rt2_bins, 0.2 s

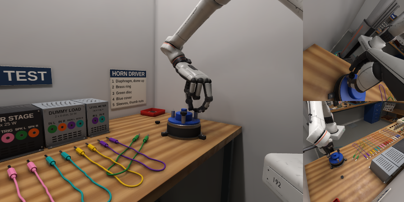R 260 -452 912, 1 1 -100, -68 73 0, 28, tips 20 41 177, 34 91 178, 9 91 177, -15 60 81, -31 58 74. Base. Camera 422 260 1038, 4 -99 -14, -100 -4 0

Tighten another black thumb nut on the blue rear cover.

0 128 128 128 129 128 213 195 128 128 128 128 128 128 128 128 129 128 126 130 128 128 129 128 128 128
